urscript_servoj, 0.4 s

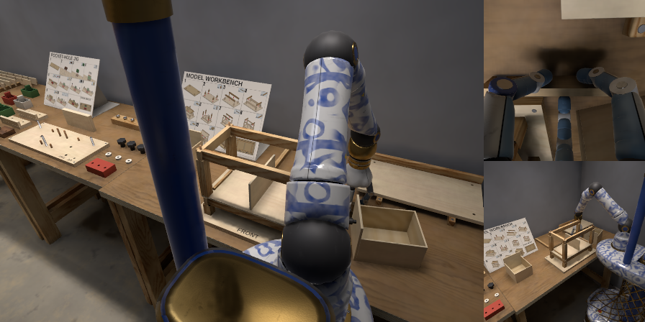R joints -20 43 -23 108 28 35 100, 507 9 25, 0 0 -100, -52 -85 0, 36, tips 0 -26 147, 23 13 147, -22 13 147. Torso joints 579. Base. Camera -278 -77 697, 71 43 -56, 49 -87 -5
servoj([-0.3404, 0.7479, -0.4094, 1.8809, 0.4920, 0.6144, 1.7411])
rq_move(190)
set_thumb([0.000, -0.026, 0.147])
set_index([0.023, 0.013, 0.147])
set_middle([-0.022, 0.013, 0.147])
set_torso([0.579])
set_base([0.000, 0.000, 0.0000])

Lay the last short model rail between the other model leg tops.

servoj([-0.3375, 0.7522, -0.4040, 1.8850, 0.4969, 0.6034, 1.7365])
rq_move(198)
set_thumb([0.000, -0.027, 0.146])
set_index([0.022, 0.013, 0.146])
set_middle([-0.017, 0.010, 0.148])
